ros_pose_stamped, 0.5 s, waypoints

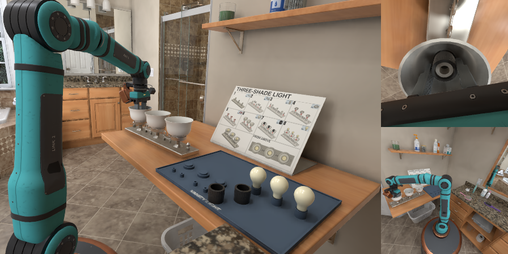R 362 534 896, 0 0 -100, -63 -78 0, 41. Base. Camera 299 -630 1156, 26 93 -26, 96 -26 5
pose: {position: {x: 0.3616, y: 0.5337, z: 0.8963}, orientation: {x: -0.943, y: 0.334, z: 0.001, w: 0.002}}
gripper: {position: 0.0414}
base: {forward: 0.0000, left: 0.0000, turn_left: 0.000}

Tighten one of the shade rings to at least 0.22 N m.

pose: {position: {x: 0.3621, y: 0.5334, z: 0.8957}, orientation: {x: -0.576, y: 0.817, z: 0.000, w: 0.001}}
gripper: {position: 0.0326}
